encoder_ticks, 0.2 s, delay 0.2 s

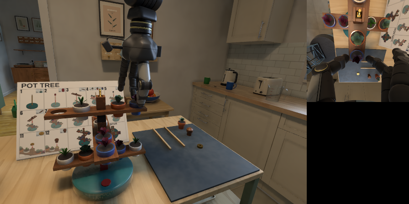R joints -21 27 -10 104 7 48 22, 682 145 274, 4 2 -100, 97 -25 4, 48, tips 0 -38 175, 30 104 172, 0 34 178, -30 106 171. Torso joints 615. Camera 285 389 399, 75 -59 -29, -60 -80 5
1811,2350,1929,3227,2129,2599,2293,48,0,-38,175,30,104,172,0,34,178,-30,106,171,615

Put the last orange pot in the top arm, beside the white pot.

1881,2346,1921,3193,2131,2636,2212,64,0,-46,176,30,124,158,0,42,178,-30,124,158,615
